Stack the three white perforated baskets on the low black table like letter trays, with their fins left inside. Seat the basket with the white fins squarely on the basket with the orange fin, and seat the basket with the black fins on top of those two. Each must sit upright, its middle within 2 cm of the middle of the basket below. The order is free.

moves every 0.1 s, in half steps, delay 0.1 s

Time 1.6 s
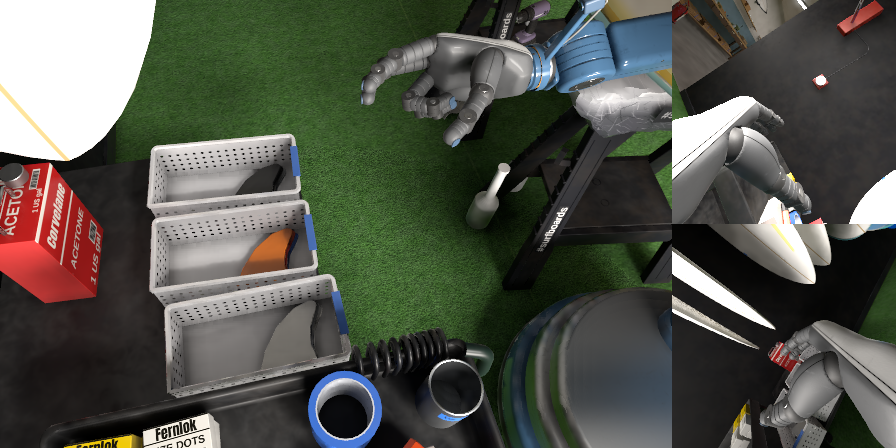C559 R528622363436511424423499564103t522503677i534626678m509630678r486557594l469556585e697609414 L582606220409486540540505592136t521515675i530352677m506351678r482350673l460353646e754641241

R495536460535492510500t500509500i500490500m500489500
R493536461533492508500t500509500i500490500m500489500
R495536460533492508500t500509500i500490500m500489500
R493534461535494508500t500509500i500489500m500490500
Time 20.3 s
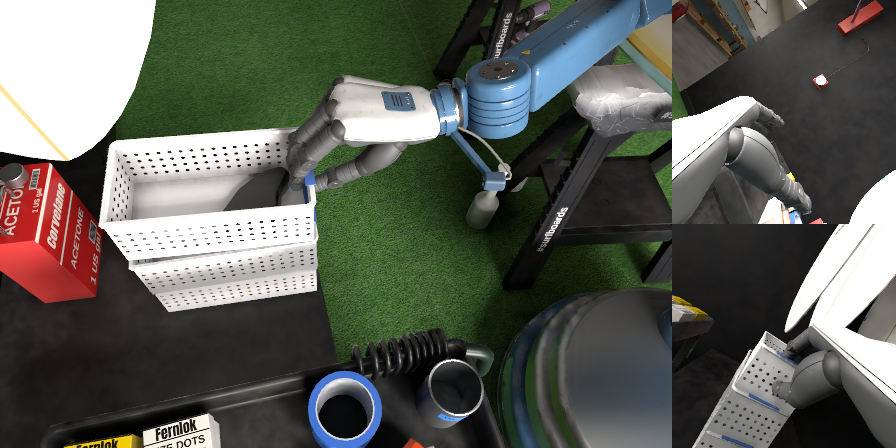C559 R493637352434575489426434492009t521547676i534582678m509573678r486561580l469559572e640609435 L582606220409486540540505592136t521515675i530352677m506351678r482350673l460353646e754641241

hold
R502498500500500500500t502509498i499497499m499496498
R502496500t501503499i500499499m500499499
Rt500499500i500501500m500501500
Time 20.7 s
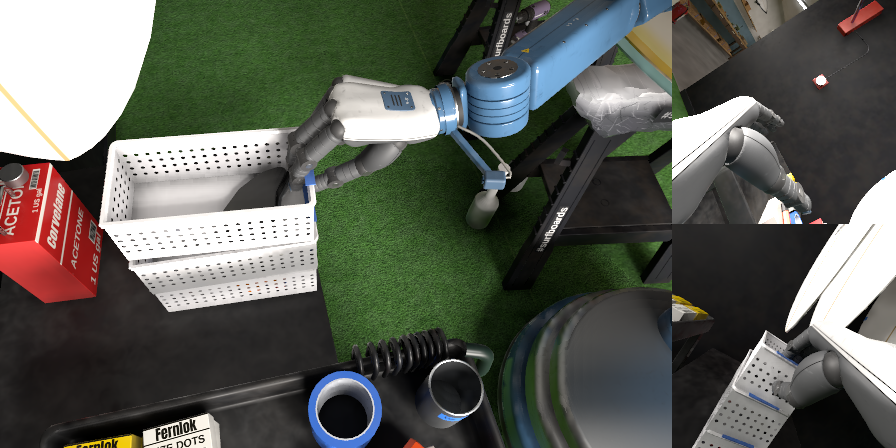C559 R493638352435575489425434492010t521547677i534583678m509574678r486561580l469559572e639608436 L582606220409486540540505592136t521515675i530352677m506351678r482350673l460353646e754641241

hold
Rt500499500i500501500
Rt500499500i500501500m500501500
R502494500t500497500i500503500m500503500
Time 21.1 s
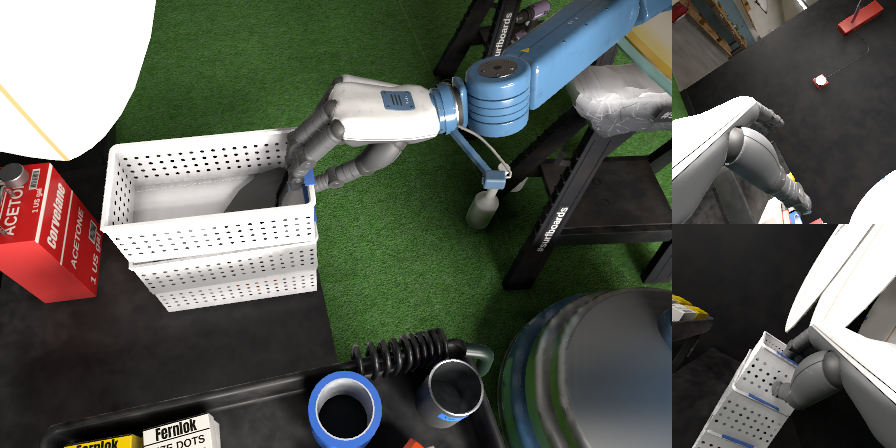C559 R493637352435575489425434492013t521546677i534584678m509575678r486561580l469559572e640608435 L582606220409486540540505592136t521515675i530352677m506351678r482350673l460353646e754641241

R502490500t500493500i500507500m500509499r500498503l501498503
R504480499t500490500i500509500m500515500r500496505l501497504
R506466499t500490500i500510500m500518500r500497508l501497508
R512442500t501490500i500510500m500516500l500499505e483464528
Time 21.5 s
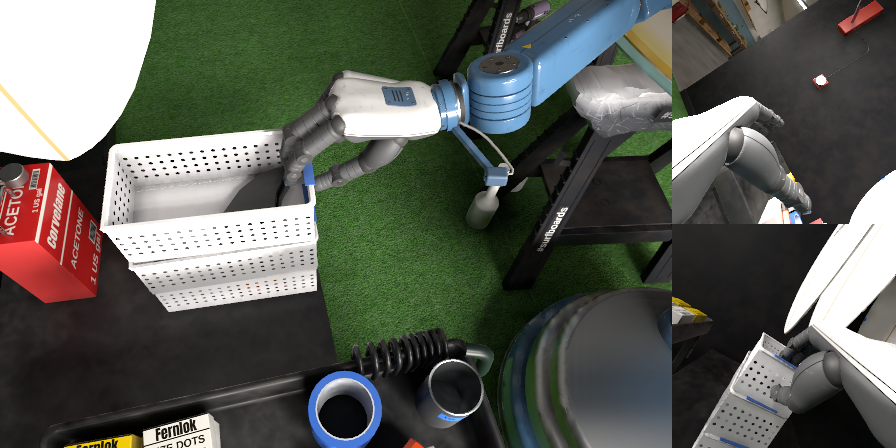C559 R494634352435575489425434492035t521536677i534594678m509590678r486557585l469556577e639606437 L582606220409486540540505592136t521515675i530352677m506351678r482350673l460353646e754641241

R522424501t501490500i500511500m500513500l500499503e487450538
R555432507501500496500t500494500i500507500r500500503l501500502e521446538
R586450513t500498500i500503500r500500503l501500502e560450531
R601464516501500496500t500501500r500500503l501500502e584454524
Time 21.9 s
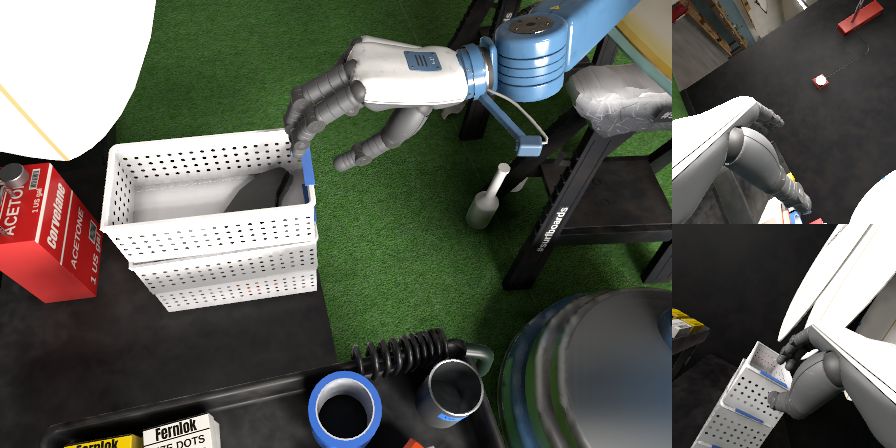C559 R504621354436576489424435492055t521527677i534604678m509603678r486557590l470556581e644596444 L581606220409486540540505592136t521515675i530352677m506351678r482350673l460353646e754641241

R595470514501500496500t500502500r500500503l500500503e581456516
R560482509501500496500t500502500r500500503e554470509
R525496503e521488503
hold
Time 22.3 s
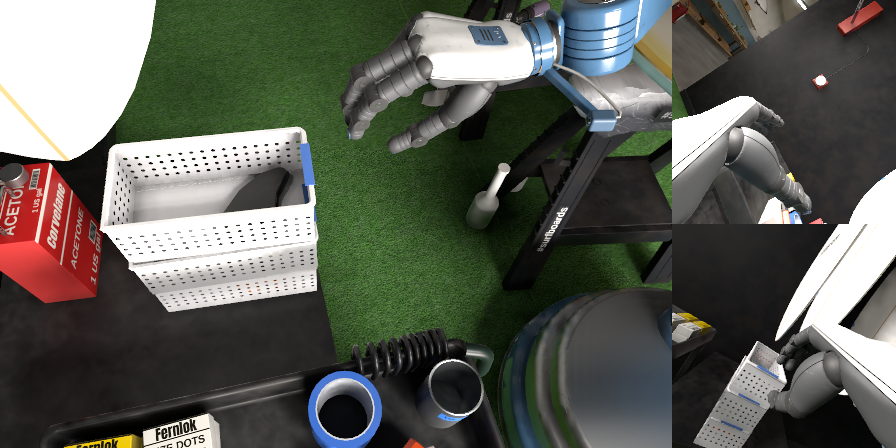C559 R517617356438578490423437491053t522529677i534604678m509603678r486557594l469556584e656590446 L582606220409486540540505592136t521515675i530352677m506351678r482350673l460353646e754641241

hold
hold
hold
hold
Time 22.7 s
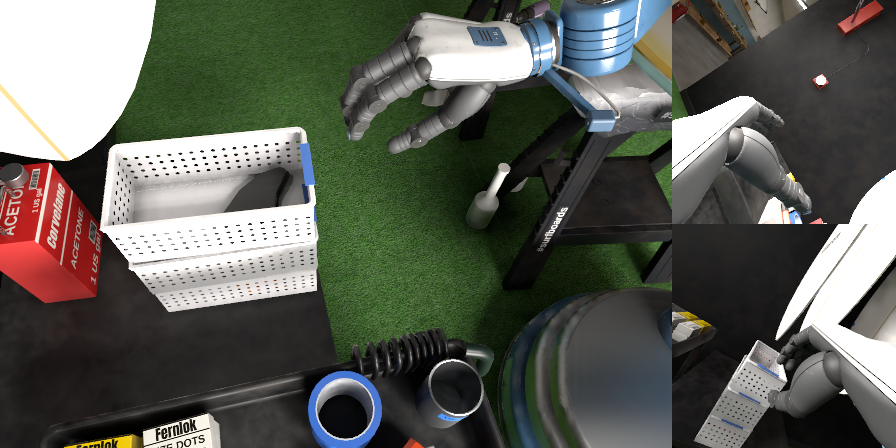C559 R517617356438578490423437492053t522530677i534604678m509603678r486557594l469556584e656590447 L582606220409486540540505592136t521515675i530352677m506351678r482350673l460353646e754641241

R502496500
hold
hold
hold
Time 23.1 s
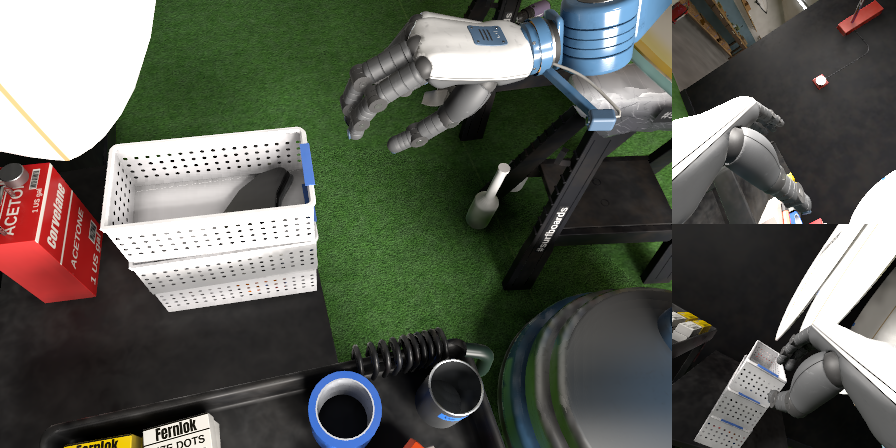C559 R517617356438578490423437491053t522530677i534604678m509603678r486557594l469556584e656589447 L582606220409486540540505592136t521515675i530352677m506351678r482350673l460353646e754641241

hold
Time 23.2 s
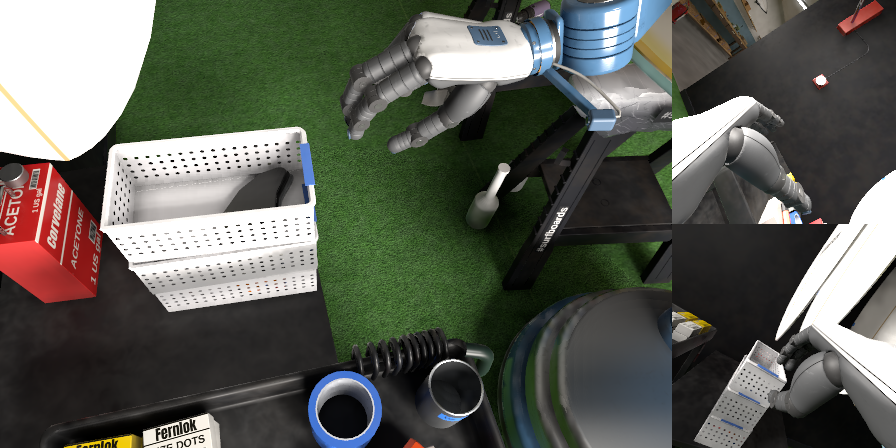C559 R517617356438578490423437491053t522530677i534604678m509603678r486557594l469556584e656589447 L582606220409486540540505592136t521515675i530352677m506351678r482350673l460353646e754641241

hold
hold
R502498500
done
